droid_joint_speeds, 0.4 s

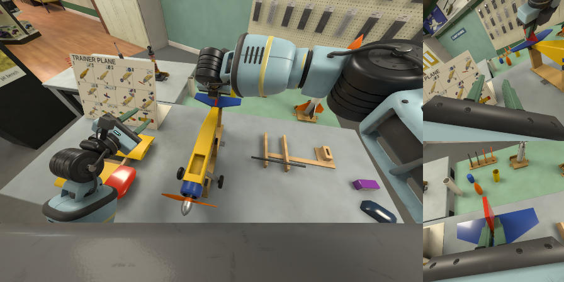R joints 123 7 -104 74 -119 74 88, 671 -24 190, 62 -13 -77, -22 -98 -1, 5. L joints 27 8 5 136 -151 61 -52, 518 231 204, 93 -31 -19, -35 -68 -64, 39. Torso joints 424. Base. Head 0 53. Camera 177 0 525, 60 0 -80, 0 -100 0

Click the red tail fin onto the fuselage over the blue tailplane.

[0.06, 0.02, 0.03, 0.02, -0.02, 0.01, 0.01, 1.00, -0.01, 0.00, 0.00, 0.01, 0.00, 0.00, 0.00, 0.65, 0.001, 0.000, 0.000, 0.000, 0.00, 0.00]
